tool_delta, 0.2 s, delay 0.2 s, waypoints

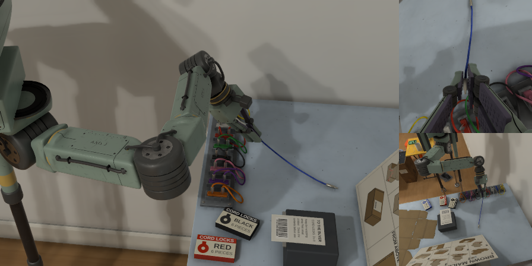R 142 931 1112, 59 81 -2, -51 35 -78, 7. Base. Camera 1015, 0 64 77, 100 0 0

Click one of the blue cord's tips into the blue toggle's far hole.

R441433470540554446493 B500500500
